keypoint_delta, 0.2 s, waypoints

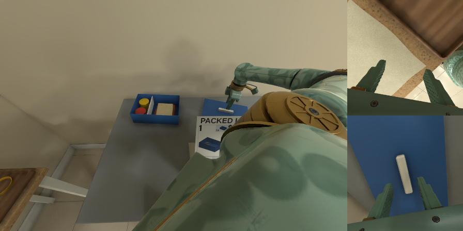R 331 483 514, -1 100 0, -30 0 -96, 45. L -691 447 -295, 0 100 1, 88 0 47, 70. Base. Head -49 49. Camera 560, 0 75 66, 100 0 0

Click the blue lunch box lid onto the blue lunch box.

R504508500501499501500499501 L500501500 B500500500 E501500
